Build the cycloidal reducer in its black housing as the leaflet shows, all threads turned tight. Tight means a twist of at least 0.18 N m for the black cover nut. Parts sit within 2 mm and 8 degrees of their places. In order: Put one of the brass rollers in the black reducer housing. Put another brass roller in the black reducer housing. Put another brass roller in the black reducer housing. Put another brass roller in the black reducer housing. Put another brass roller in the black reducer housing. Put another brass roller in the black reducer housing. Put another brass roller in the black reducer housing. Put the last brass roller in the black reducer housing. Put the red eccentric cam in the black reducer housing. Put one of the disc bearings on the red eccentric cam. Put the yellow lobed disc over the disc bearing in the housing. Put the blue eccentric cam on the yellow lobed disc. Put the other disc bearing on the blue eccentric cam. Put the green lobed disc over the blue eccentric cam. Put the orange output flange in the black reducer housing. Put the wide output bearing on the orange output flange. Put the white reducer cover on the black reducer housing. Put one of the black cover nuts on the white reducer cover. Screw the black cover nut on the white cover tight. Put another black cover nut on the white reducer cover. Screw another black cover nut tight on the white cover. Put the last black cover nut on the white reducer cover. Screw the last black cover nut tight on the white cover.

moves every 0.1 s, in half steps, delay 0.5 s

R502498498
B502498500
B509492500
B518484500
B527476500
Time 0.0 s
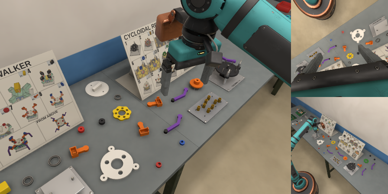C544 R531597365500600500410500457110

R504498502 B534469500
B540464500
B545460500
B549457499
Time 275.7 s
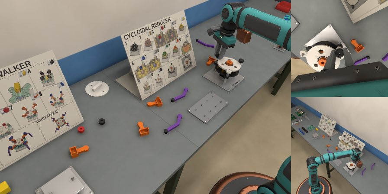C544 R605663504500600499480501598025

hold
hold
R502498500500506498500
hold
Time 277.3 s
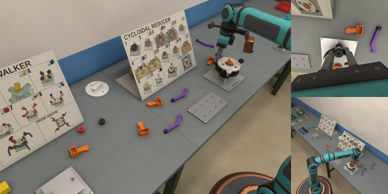C544 R606663505501600499516501599035

R502498498500356500500
R500498498500356502500
R500498498500356502500
R500496498500358502500
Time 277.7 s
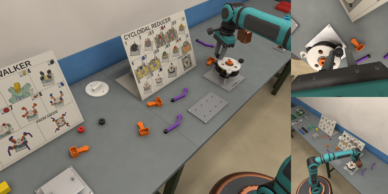C544 R606663505501600499447501585033

R500496498500358502500
R500498498500358502500
R500498498500356502500
R502498498500356500500
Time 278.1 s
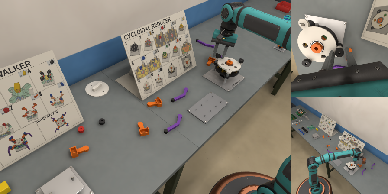C544 R606663505501600499402501520033

R502498498500356500500
R502498498498358500500
R500498498498358500500
R500498498498358502500
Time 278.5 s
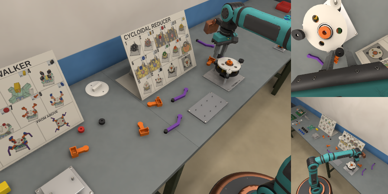C544 R606663505501600500418500443033

R500498498498356502500
R500496498498356502500
R500496498498356500500
R500498500500364500500
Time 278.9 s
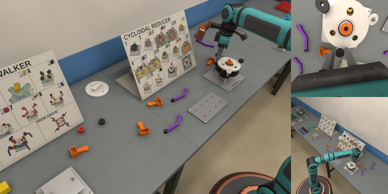C544 R606663505501600500496500400033

R500498498500402500500
R500498498500446500500
hold
hold
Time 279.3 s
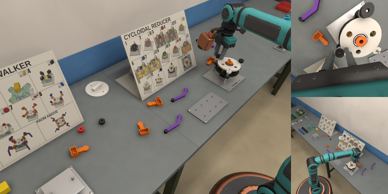C544 R606663505500600500562499422033

hold
hold
R502498498500546500468
R502498498500590500500
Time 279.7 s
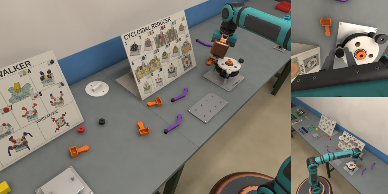C544 R606663505501600500593499464033

R502498498500626500500
R500498498502636500500
R500498500502640498500
R500498500502642498500
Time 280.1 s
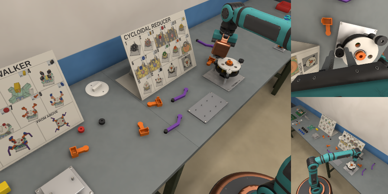C544 R606663505501600500592499460025

R500498500502642500500
R500498500502642500500
R500498500502642500500
R500498500502642498500
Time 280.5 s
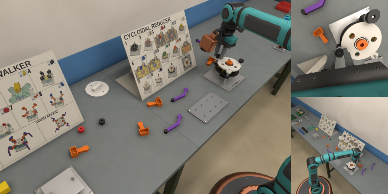C544 R606663505501600499532499405025

R500498502502640498500
R500498502502640498500
R500498502504640498500
R500498502504642498500
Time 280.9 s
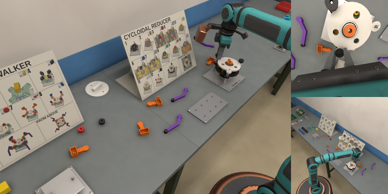C544 R606663504500600499454499411025

R502498502504642498500
R502498502502642498500
R502498502502642496500
R502498502502642496500
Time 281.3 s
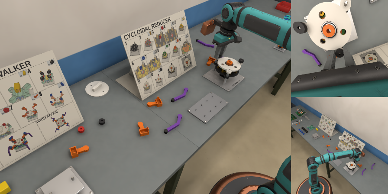C544 R606663504500600498408499461025

R502498502502642496500
R502498502502642498500
R502496502500642498500
R502496502500634498500
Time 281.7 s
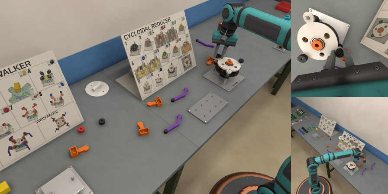C544 R605663504500600499413500549025

R502496500500598498500
hold
R500498500
hold
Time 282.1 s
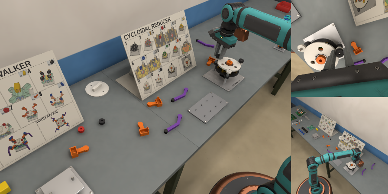C544 R606663505500600499474501597025

hold
hold
R500498500502538500500
R500498500502572500500
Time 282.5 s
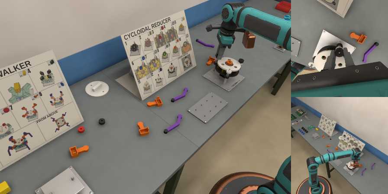C544 R606663504501600499507501600025

R500498500502570500500
R500498500500544500500
R500498500500518500500
hold
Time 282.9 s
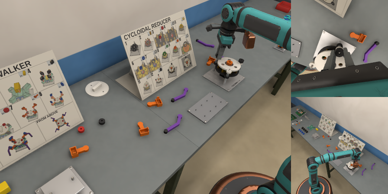C544 R606663504501600499516501599025

hold
hold
R502498500500502500510
R502498500500500500508
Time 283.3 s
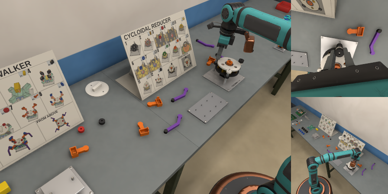C544 R606663504501600499540500592025

hold
R500496498502500500500
R500496498
hold
R500498498500500500500
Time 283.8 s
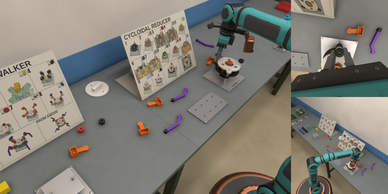C544 R606663505501600499541501591033

hold
hold
R500480498
R500462498
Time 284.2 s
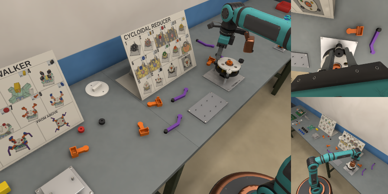C544 R606663505501600500541500591033

R494444492500494500500
R484436484500488500500
R467438467500482500500
R449448451500480500500
R425462431500472500500
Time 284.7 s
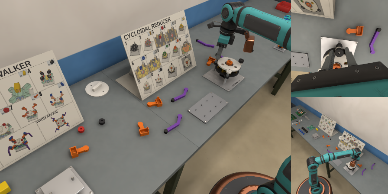C544 R606660505501600500541500591033

R407476414500466500500
R392490400500458502500
R384500394500454502500
R378506390500448502500
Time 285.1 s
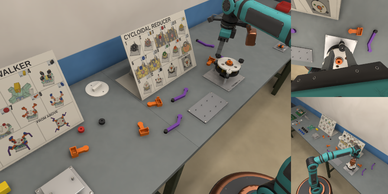C544 R601652501501600500533500594033

R376508388500446502500
R376508388500442502500
R378508388500440502500
R378508388498438502500
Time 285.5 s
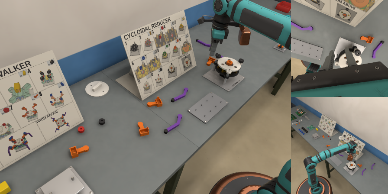C544 R585649486501600500512500599033

R378508386498438500500
R376510388498436500500
R374510388500436502500
R374510392500436502500
